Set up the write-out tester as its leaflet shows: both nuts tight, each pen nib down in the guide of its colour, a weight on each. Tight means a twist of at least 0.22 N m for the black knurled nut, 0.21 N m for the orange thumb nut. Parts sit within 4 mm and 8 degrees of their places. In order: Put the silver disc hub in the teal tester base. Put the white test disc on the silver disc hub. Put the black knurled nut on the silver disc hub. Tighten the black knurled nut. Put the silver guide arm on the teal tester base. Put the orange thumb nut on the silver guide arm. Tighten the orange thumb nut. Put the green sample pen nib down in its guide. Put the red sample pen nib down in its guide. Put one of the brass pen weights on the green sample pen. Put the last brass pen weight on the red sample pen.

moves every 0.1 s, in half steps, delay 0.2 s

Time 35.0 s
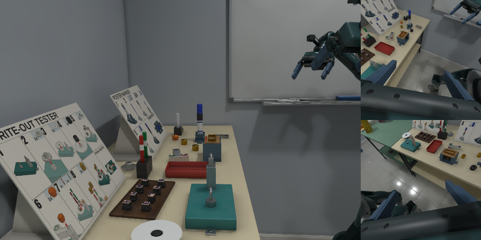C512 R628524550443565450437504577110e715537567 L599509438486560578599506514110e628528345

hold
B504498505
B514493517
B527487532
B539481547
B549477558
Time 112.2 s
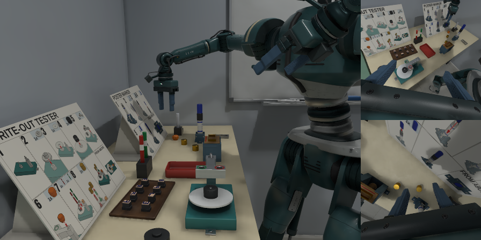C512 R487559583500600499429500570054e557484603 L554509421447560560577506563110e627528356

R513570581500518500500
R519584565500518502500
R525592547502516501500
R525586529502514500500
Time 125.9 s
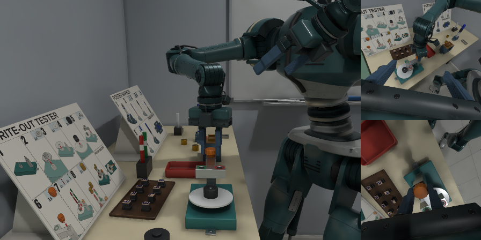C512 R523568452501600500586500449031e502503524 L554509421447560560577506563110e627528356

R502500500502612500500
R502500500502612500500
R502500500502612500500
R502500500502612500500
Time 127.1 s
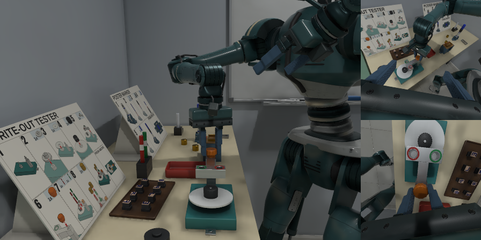C512 R523568452500600500401500489031e504512525 L554509421447560560577506563110e627528356

R500500498500612500500
R500500498500614500500e504512499
R500500498502614500500
R500500498500612500500
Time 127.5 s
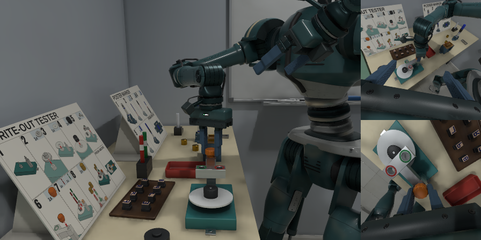C512 R523568452500600500418500558031e505516525 L554509421447560560577506563110e627528356

R498500499500612500500
R498500500502614500500
R498500500502614500500
R498500500502614500500
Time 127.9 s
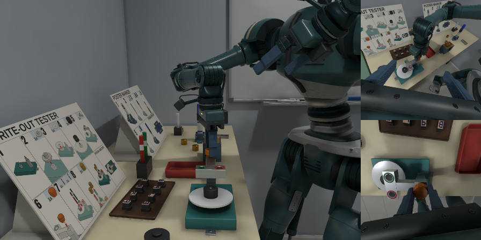C512 R523568452501600500498500600031e506519525 L554509421447560560577506563110e627528356

R498500500502612500500
R498500500502606500500
R499500502502568500500
hold
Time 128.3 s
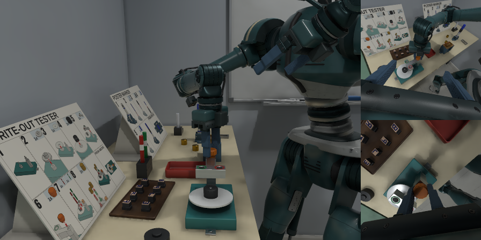C512 R523568452501600499573500568031e508524525 L554509421447560560577506563110e627528356

hold
hold
R499498502502500500514
R499498502502500500512
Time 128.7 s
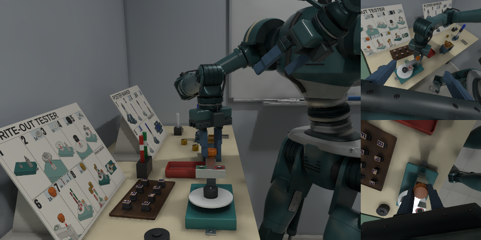C512 R523568452500600499590500543031e509526525 L554509421447560560577506563110e627528356

hold
hold
R502502500502474500500
R502502500500430500500
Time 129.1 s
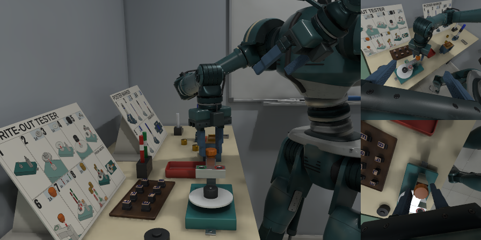C512 R523568452500600500590500543043e509526525 L554509421447560560577506563110e627528356

R500500500500398498500
R500498500500388498500
R500500500500386500500
R500500500498386500500
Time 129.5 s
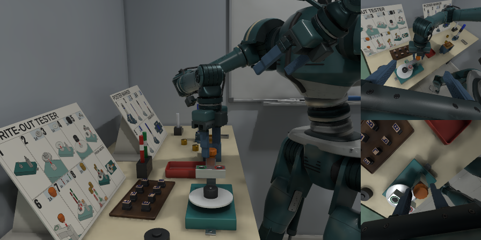C512 R523568452501600500555499583043e508524525 L554509421447560560577506563110e627528356

R500500500498388499500
R500500500498388499500
R500500500500386500500
R500500500500388500500
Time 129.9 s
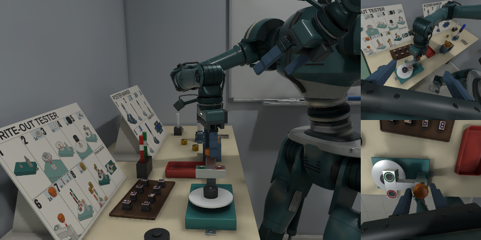C512 R523568452501600500475500597043e506519525 L554509421447560560577506563110e627528356

R500498498498386500500
R500500500498386500500
R500500500498388500500
R500500500500388498500
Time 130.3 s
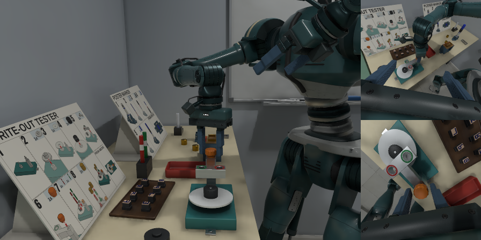C512 R523568452501600500411500546043e505515525 L554509421447560560577506563110e627528356

R500498500500386500500
R500500500498386500500
R500500500498388500500
R500500500500388500500
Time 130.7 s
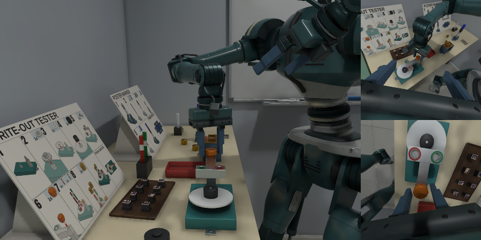C512 R523568452500600500406501465043e504511525 L554509421447560560577506563110e627528356

R502500500500386500500
R500500500500386500500
R500500500500388498500
R500500500500388498500
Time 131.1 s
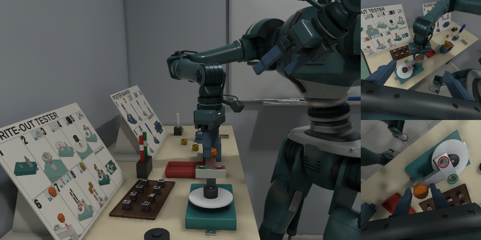C512 R523568452500600500463500407043e503508525 L554509421447560560577506563110e627528356

R500500498498388500500
R500500498498386500500
R500500500500386500500
R500498500500388500500
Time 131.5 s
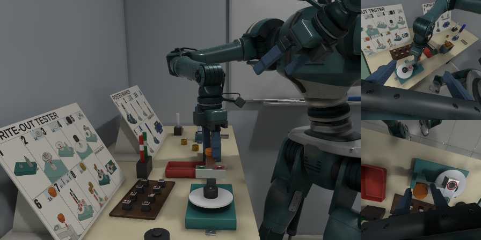C512 R523568452501600500534500406043e503505524 L554509421447560560577506563110e627528356

R500500500500386500500
R500500500500386500500
R500500500500412500500
R500500500500456500500
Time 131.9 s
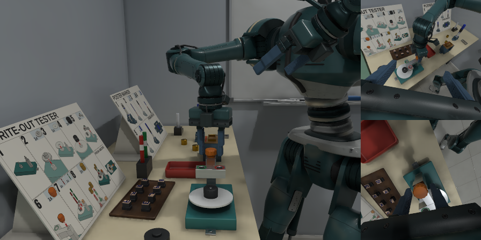C512 R523568452501600500596499472043e502503524 L554509421447560560577506563110e627528356

hold
hold
R500500500500500500460
R500500500500500500460
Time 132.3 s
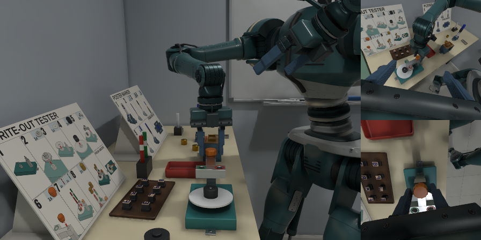C512 R523568452501600500600499502043e502501523 L554509421447560560577506563110e627528356

R500500500500500500461
hold
hold
hold
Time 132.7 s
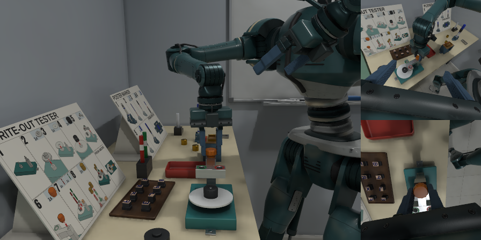C512 R523568452501600500600499502031e502501523 L554509421447560560577506563110e627528356

R500500500500526500500
R500500500500570500500e500500500
R500500502500602500500
R502500501500612500500
R502500501500612500500
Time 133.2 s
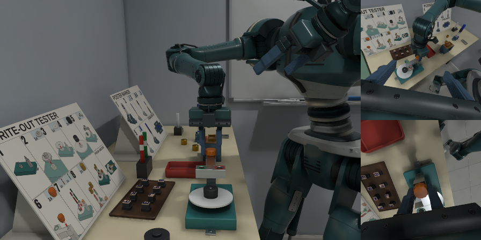C512 R523568452501600500595499469031e502502523 L554509421447560560577506563110e627528356

R502500500502612500500
R502500500502614500500
R502500500502612500500
R502500500502614500500
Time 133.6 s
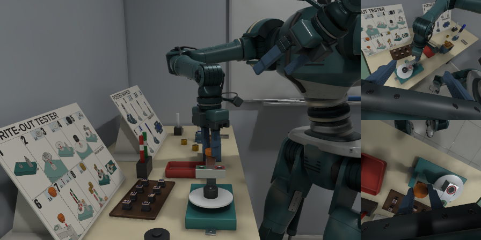C512 R522568452501600500541500409031e502504524 L554509421447560560577506563110e627528356

R504500499502612500500
R504498499502612500500
R504498499502612500500
R503498497502612500500
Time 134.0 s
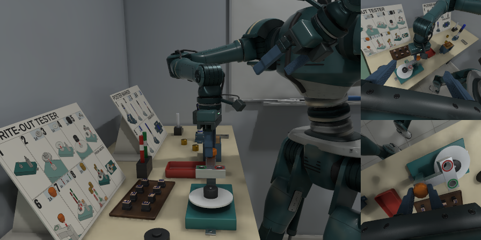C512 R522568452500600500460500408031e503507525 L554509421447560560577506563110e627528356

R501498498501612498500
R501498498501612498500
R501498498501614498500
R501498496500614498500
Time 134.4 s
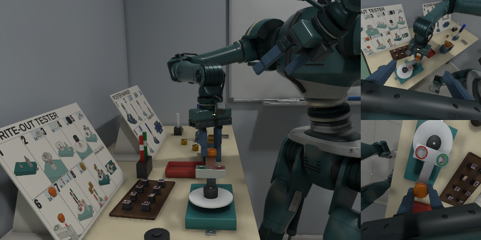C512 R523568453500600500405500467031e503510525 L554509421447560560577506563110e627528356

R501498496500612500500
R499498496500614500500
R499498496500614500500
R500498498500612500500
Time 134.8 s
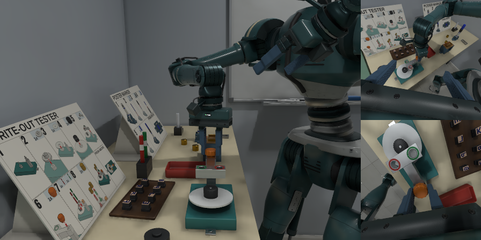C512 R523568453501600501408500539031e504514525 L554509421447560560577506563110e627528356

R498498499500612500500
R498498499502612500500
R498498499502614500500
R498498499502612501500
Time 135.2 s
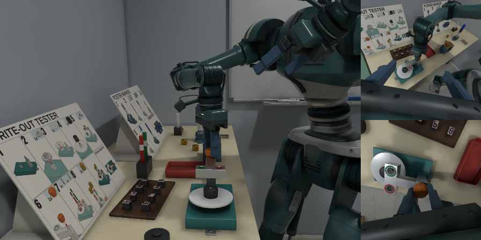C512 R523568452501600500477500597031e506518526 L554509421447560560577506563110e627528356

R498498500502612501500e506514499
R498498500502614501500
R498498500502612500500
R499498502502588500500
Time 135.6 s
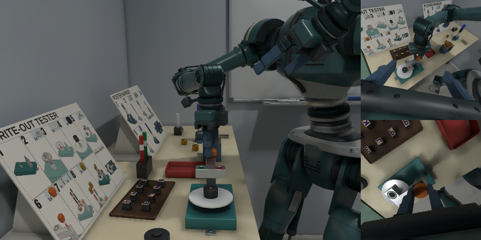C512 R523568452501600499557500582031e508522525 L554509421447560560577506563110e627528356

R499498502502544500500
hold
hold
R499498502502500500514
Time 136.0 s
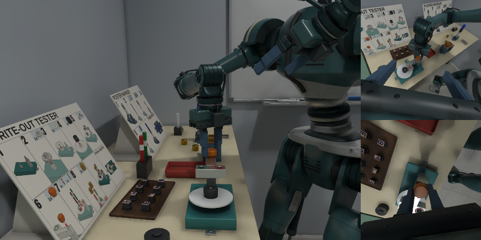C512 R523568452500600499590500544031e509526525 L554509421447560560577506563110e627528356

R499498502502500500512
hold
hold
R502500500502492500500
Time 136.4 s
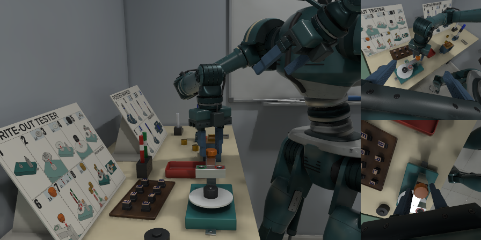C512 R523568452500600500590500544041e509526525 L554509421447560560577506563110e627528356

R502500500500454500500
R500500500500412498500
R500500500500392498500
R500500500498390500500
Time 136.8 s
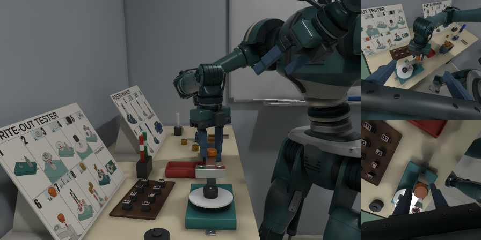C512 R523568452501600500577499563043e509525525 L554509421447560560577506563110e627528356

R500500500498388500500
R500500500500388500500
R500500500500388500500
R500500500498388500500
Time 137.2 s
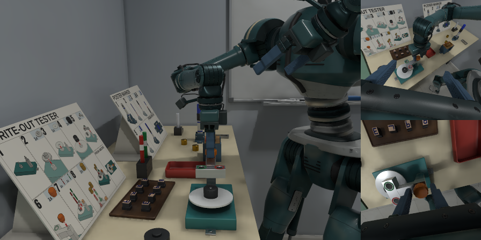C512 R523568452501600500516500599043e507520525 L554509421447560560577506563110e627528356

R500500500498388499500
R500500500500388498500
R500500500500388500500
R500498500498388500500
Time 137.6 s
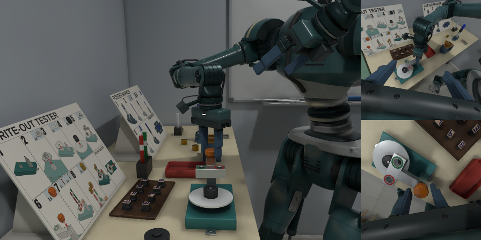C512 R523568452501600500431501572043e505516525 L554509421447560560577506563110e627528356

R500500500498390500500
R500500500500390500500
R500500500500388500500
R500500500498388499500
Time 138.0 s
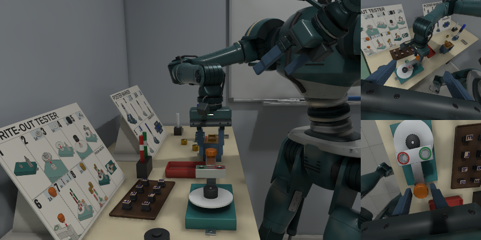C512 R523568452501600500400501509043e504512525 L554509421447560560577506563110e627528356

R500500500500388498500
R500500500500388500500
R500500498498388500500
R500498500498388500500
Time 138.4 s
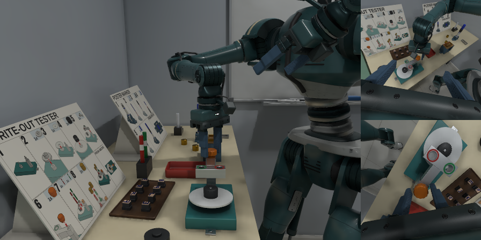C512 R523568452501600501433501426043e503509525 L554509421447560560577506563110e627528356

R500498500500388500500
R500500500500388500500
R500500500500388500500
R500500500500388498500
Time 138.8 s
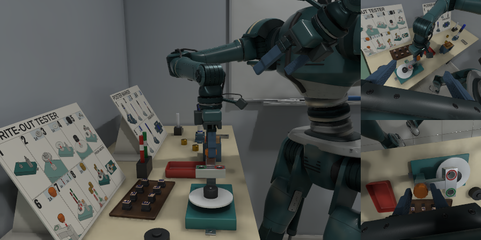C512 R523568452500600500509500400043e503506524 L554509421447560560577506563110e627528356

R500500500500388498500
R500500500498390500500e498482499
R500500500498388500500
R500500500500394500500
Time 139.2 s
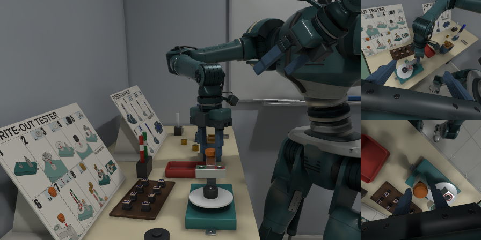C512 R523568452501600500579499439043e502503524 L554509421447560560577506563110e627528356

R500500500500434500500
R500500500500476500500
hold
R500500500500500500460
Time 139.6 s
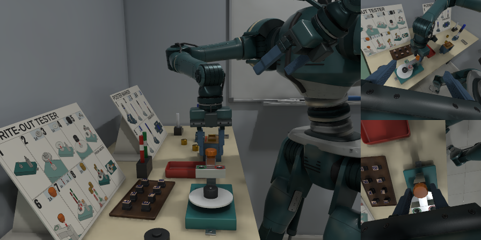C512 R523568452501600500600499495043e502501523 L554509421447560560577506563110e627528356

R500500500500500500460
R500500500500500500461
hold
R502500500500508500500
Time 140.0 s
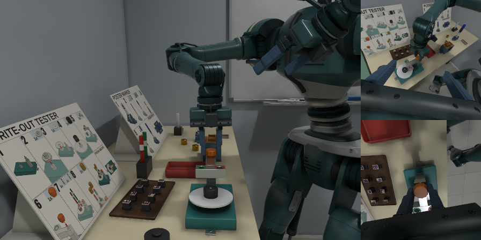C512 R523568452501600500600499496031e502501524 L554509421447560560577506563110e627528356

R500500500500544500500
R500500500500584500500
R500500500500604500500
R502500500502606500500
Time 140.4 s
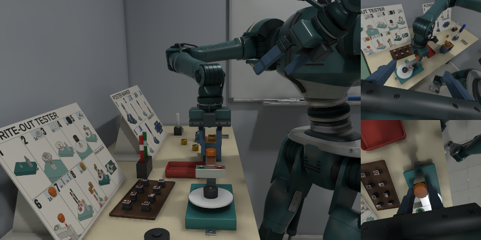C512 R523568452501600500597499474031e502501524 L554509421447560560577506563110e627528356

R502500500502606500500
R502500500502606500500
R502500500502606500500
R502500500502606500500
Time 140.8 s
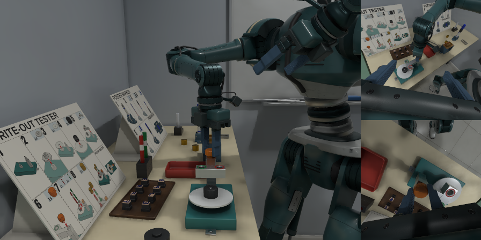C512 R523568452501600500550500414031e502503524 L554509421447560560577506563110e627528356

R502500500502606500500
R502500500502608500500
R502500500502608500500
R501500498502606500500
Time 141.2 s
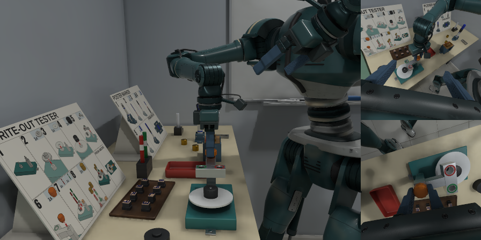C512 R523568452501600500474500403031e503506525 L554509421447560560577506563110e627528356

R501500498502606500500
R501500498501606498500
R501500498501606498500
R501498498501608498500
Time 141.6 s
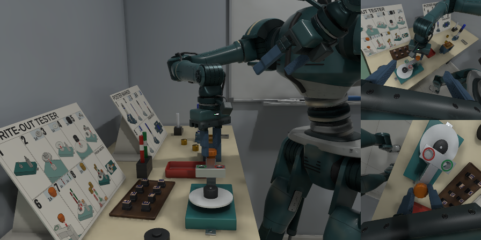C512 R523568452500600500414500449031e503509525 L554509421447560560577506563110e627528356

R501498498501606498500
R500498498500606498500
R500498498500608500500e502510501
R500498498500608500500
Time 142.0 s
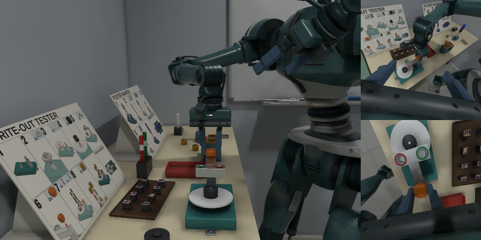C512 R523568452500600501403500525031e504513525 L554509421447560560577506563110e627528356

R500498498500606500500
R500498498500606500500
R500498498500606500500
R500498500502600500500
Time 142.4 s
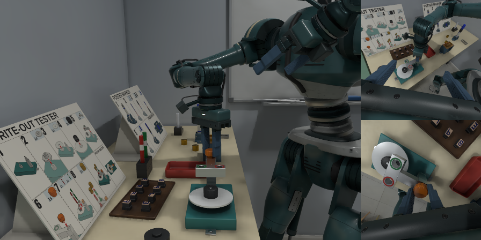C512 R523568452501600500450500586031e505516525 L554509421447560560577506563110e627528356

R500498500502564500500
R498498500500526500500
hold
hold
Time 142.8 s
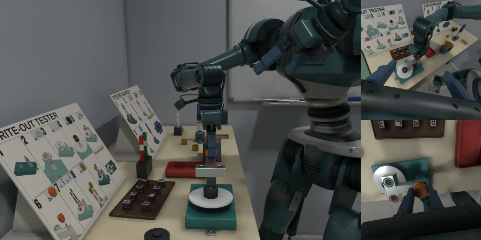C512 R523568452501600500502500600031e506519525 L554509421447560560577506563110e627528356

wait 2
R498498500500502500515
R498498500500502500512
R500500500
hold
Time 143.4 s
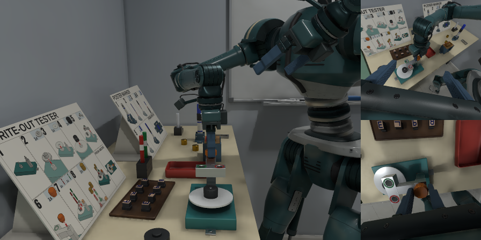C512 R523568452501600500505500600038e506519526 L554509421447560560577506563110e627528356

R502486500
R500460500
R486446511499496504493
R464452531498488511500
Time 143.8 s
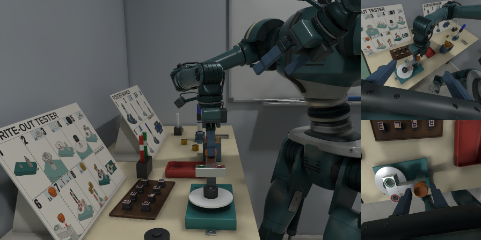C512 R523566452501600500505500600043e506519525 L554509421447560560577506563110e627528356

R439468549496482517500
R424480561493478522500
R417486568492476527500
R416488571492474527500
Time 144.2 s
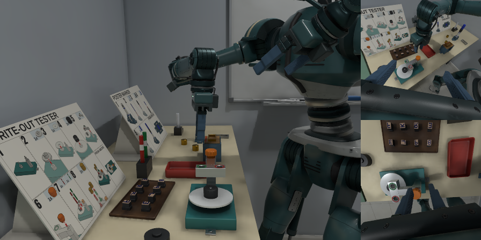C512 R513557459492600497496503600036e504513532 L554509421447560560577506563110e627528356

R418490570494474526500
R418490572494474526500
R425492577492474527500
R433494583492474527500
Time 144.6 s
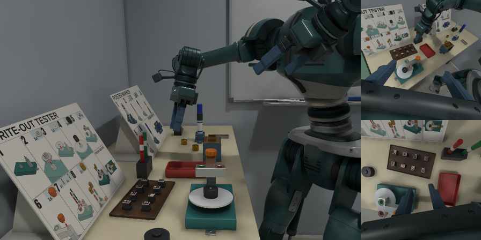C512 R495554474474596488475506597036e507508554 L554509421447560560577506563110e627528356

R445500589492474527500
R460510591492474527500
R471518595494474526500
R481524595493474524500
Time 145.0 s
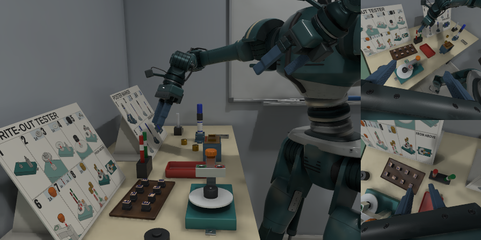C512 R482554492460588475456506590036e519504576 L554509421447560560577505563110e627528356

R488526581493478522500
R493524565494482518500
R495514542496488511500
R498506519
